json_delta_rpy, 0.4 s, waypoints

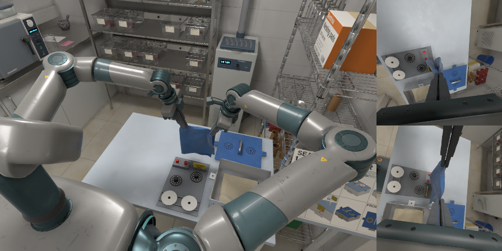R 625 -223 265, 22 29 -93, 97 -1 22, 5. L 625 -88 267, 21 -29 -94, 98 0 22, 3. Base. Camera -52 -285 912, 71 19 -68, 27 -96 2

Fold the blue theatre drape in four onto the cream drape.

{"right": {"position": {"x": 19.4, "y": -83.8, "z": -0.2}, "rotation": {"roll": -0.1, "pitch": -4.9, "yaw": -0.8}, "grip": 0.03}, "left": {"position": {"x": 21.0, "y": -83.7, "z": -1.3}, "rotation": {"roll": -0.1, "pitch": -5.0, "yaw": -0.9}, "grip": 0.03}, "base": {"forward": 0.0, "left": -0.2, "turn_left": 0.0}}
